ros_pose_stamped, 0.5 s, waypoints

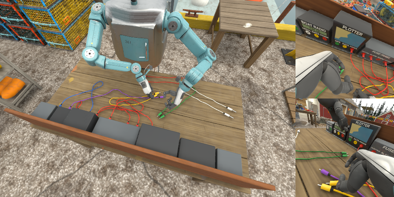R 364 193 881, -17 42 -89, 93 36 -1, 15, tips 17 26 107, 17 68 107, 6 43 74. L 455 281 982, -1 -82 -57, -74 -38 56, 14, tips 17 -26 107, 17 -67 108, 7 -43 74. Base. Camera 861 309 1672, -49 -16 -86, -26 96 -3
right_pose: {position: {x: 0.3645, y: 0.1934, z: 0.8809}, orientation: {x: -0.551, y: -0.802, z: -0.127, w: 0.194}}
right_gripper: {position: 0.0145}
right_thumb: {thumb_x: 0.0169, thumb_y: 0.0260, thumb_z: 0.1067}
right_index: {index_x: 0.0172, index_y: 0.0680, index_z: 0.1073}
right_middle: {middle_x: 0.0064, middle_y: 0.0432, middle_z: 0.0739}
left_pose: {position: {x: 0.4547, y: 0.2806, z: 0.9816}, orientation: {x: 0.809, y: -0.358, z: 0.185, w: 0.428}}
left_gripper: {position: 0.0143}
left_thumb: {thumb_x: 0.0170, thumb_y: -0.0260, thumb_z: 0.1067}
left_index: {index_x: 0.0174, index_y: -0.0674, index_z: 0.1078}
left_middle: {middle_x: 0.0065, middle_y: -0.0432, middle_z: 0.0741}
base: {forward: 0.0000, left: 0.0000, turn_left: 0.000}

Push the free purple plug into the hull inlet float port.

right_pose: {position: {x: 0.3544, y: 0.2207, z: 0.8615}, orientation: {x: -0.552, y: -0.800, z: -0.132, w: 0.196}}
right_gripper: {position: 0.0148}
right_thumb: {thumb_x: 0.0169, thumb_y: 0.0258, thumb_z: 0.1065}
right_index: {index_x: 0.0172, index_y: 0.0683, index_z: 0.1071}
right_middle: {middle_x: 0.0064, middle_y: 0.0434, middle_z: 0.0738}
left_pose: {position: {x: 0.4547, y: 0.2805, z: 0.9816}, orientation: {x: 0.809, y: -0.358, z: 0.185, w: 0.428}}
left_gripper: {position: 0.0145}
left_thumb: {thumb_x: 0.0171, thumb_y: -0.0260, thumb_z: 0.1068}
left_middle: {middle_x: 0.0065, middle_y: -0.0432, middle_z: 0.0742}
